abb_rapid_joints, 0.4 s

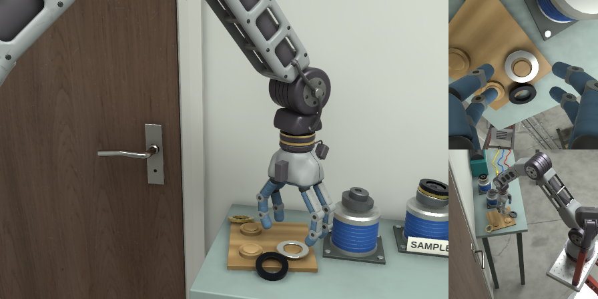R joints 7 41 100 0 39 73, 803 -70 70, 1 0 -100, 19 -98 1, 73, tips 18 -45 147, 18 45 147, -18 45 147, -18 -45 147. Torso joints 509. Base. Camera 252 -601 471, 56 76 -32, 80 -60 0
MoveAbsJ [6.8,40.6,99.7,-0.3,38.9,72.7], vmax, fine, tool0;
g_MoveTo 73.2;
Set_thumb [18.4,-44.5,146.7];
Set_index [18.4,44.7,146.8];
Set_middle [-18.4,44.9,146.6];
Set_ring [-18.4,-45.0,147.0];
Set_torso [509.1];
Set_base [0.0,0.0,0.0];

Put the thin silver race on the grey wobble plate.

MoveAbsJ [6.5,43.4,99.5,-0.3,36.3,73.0], vmax, fine, tool0;
g_MoveTo 51.3;
Set_thumb [18.4,-32.0,146.7];
Set_index [18.4,32.5,146.8];
Set_middle [-18.4,32.7,146.6];
Set_ring [-18.4,-33.1,147.0];
